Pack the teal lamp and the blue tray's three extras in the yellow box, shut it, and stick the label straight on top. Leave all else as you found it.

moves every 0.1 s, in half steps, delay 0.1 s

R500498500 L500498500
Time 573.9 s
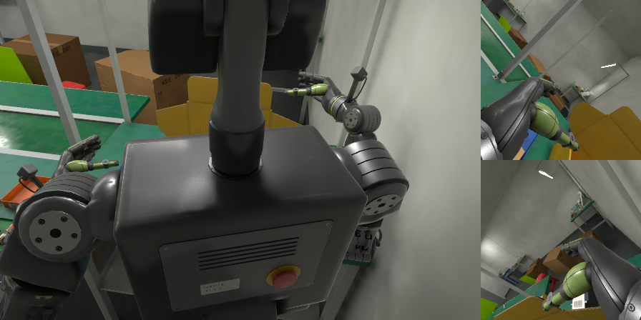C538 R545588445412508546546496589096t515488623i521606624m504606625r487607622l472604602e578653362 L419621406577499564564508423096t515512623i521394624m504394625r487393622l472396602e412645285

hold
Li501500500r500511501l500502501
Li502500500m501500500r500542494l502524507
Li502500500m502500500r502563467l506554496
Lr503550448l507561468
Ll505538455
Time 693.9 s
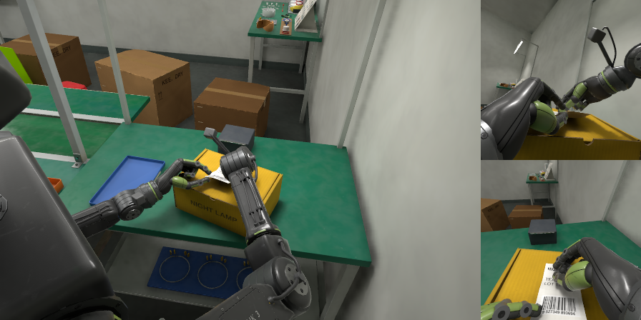C538 R498647425460581542564492577003t515537624i523556626m506555625r490540566l479539560e521621311 L484643410597523510491568427000t515462622i516443624m506455563r490457556l478458550e373653346

Lt499504502i500498501r500501504l500501503
Lt498505503i499498501m500501507r500502507l501502506
Li500498500m500501504l500501504
Lt499503501m500502505r500500503
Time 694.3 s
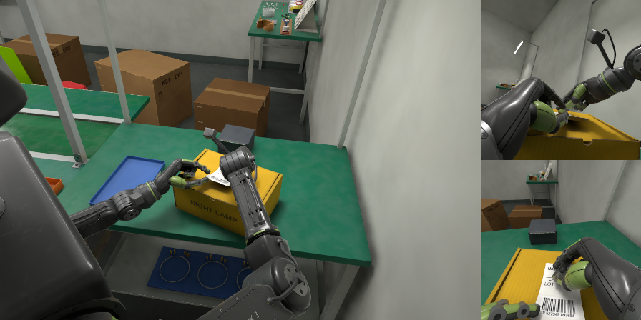C538 R498646424460581543564492577003t515537624i523556626m506556625r490540566l479539560e521621311 L483643409597523510491568427001t516464623i516441625m507456566r490459560l478460554e372653346

Rm501509504 L502500502i500499500m500501504r500500502l500500502
Lr500500502
Lm500500502r500500502
Lm500499502r500500502l501500502
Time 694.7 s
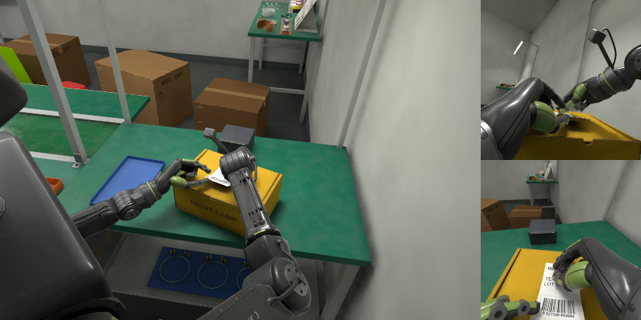C538 R498647424460581542564492577003t515537624i523556626m506556625r490540566l479539560e521621311 L484643410597523510491568427004t515467624i516439625m507458572r490459564l478460557e373653346

hold
Rm500510504
L498500496l500501501
L494502495
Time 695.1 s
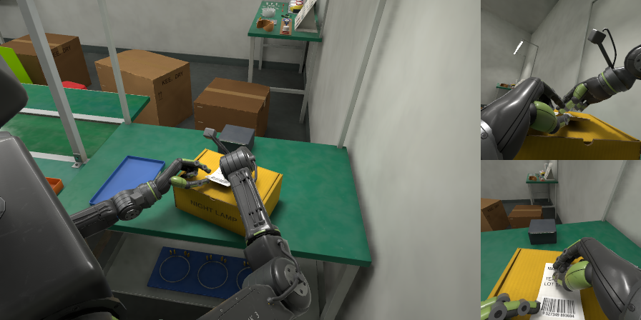C538 R498647424460581542564492577003t515537624i523556626m507556625r490540566l479539560e521621311 L484643410597523510491568427004t515467624i516439625m507457574r490459566l479460559e373653346

L489502491
L487498485
L482494479
L476488476
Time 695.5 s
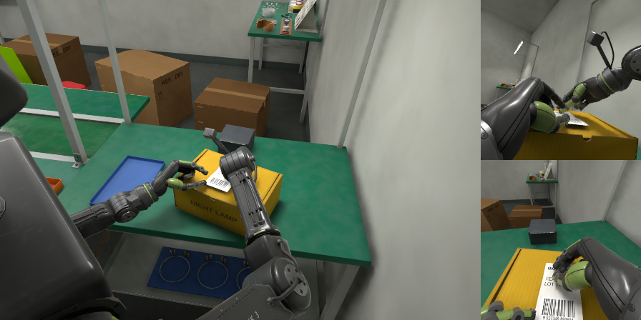C538 R498647424460581542564492577003t515537624i523556626m506556625r490540566l479539560e521621311 L482644408597523510491568427004t515467624i516439625m507457574r490460566l478461560e370652344

L465478471
L457468468500498500500
L441456465
L433450466500502500500
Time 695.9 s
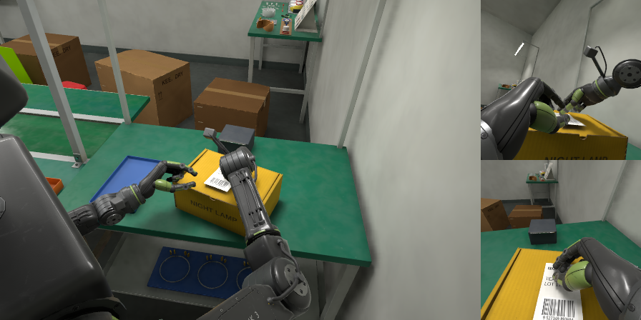C538 R498647424460581542564492577003t515537624i523556626m506556625r490540566l479539560e521621311 L474639401597523510491568427004t515467624i516439625m507457574r490460566l478461560e363649337

L458466478
L487488493
Rm500508504 L502498500
hold
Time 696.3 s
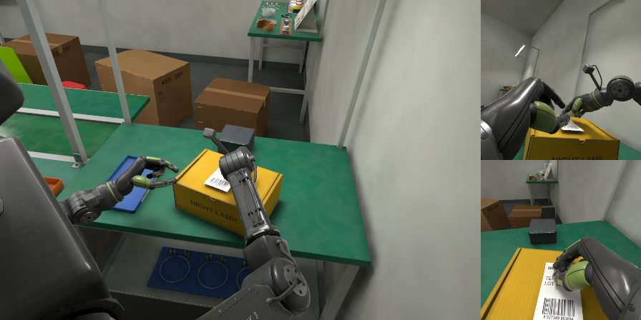C538 R498647424460581542564492576004t515537624i523556626m506557625r490540566l479539560e521621311 L464632396597523509491568427004t515467624i516439625m507457574r490460566l478461560e353641333

hold
hold
R502492500e508486503
R499488494e518478502
